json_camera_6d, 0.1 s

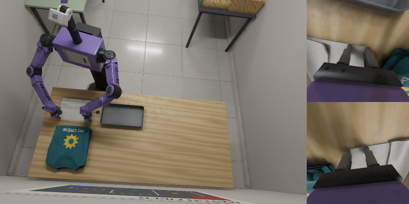R -836 119 1665, -10 37 92, 4 -93 37, 41. L -568 145 1683, -10 37 92, -3 93 -38, 39. Base. Camera 2479, 10 -37 -92
{"right": {"position": [-0.836, 0.119, 1.665], "rotation": [-0.994, -0.072, -0.076, 0.039, -0.927, 0.374], "gripper": 0.041}, "left": {"position": [-0.568, 0.145, 1.683], "rotation": [0.994, 0.070, 0.079, -0.035, 0.925, -0.377], "gripper": 0.039}, "base": [0.000, 0.000, 0.000]}

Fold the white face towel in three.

{"right": {"position": [-0.837, 0.121, 1.668], "rotation": [-0.994, -0.073, -0.076, 0.040, -0.928, 0.371], "gripper": 0.041}, "left": {"position": [-0.568, 0.145, 1.685], "rotation": [0.994, 0.070, 0.078, -0.035, 0.926, -0.377], "gripper": 0.039}, "base": [0.000, 0.000, 0.000]}
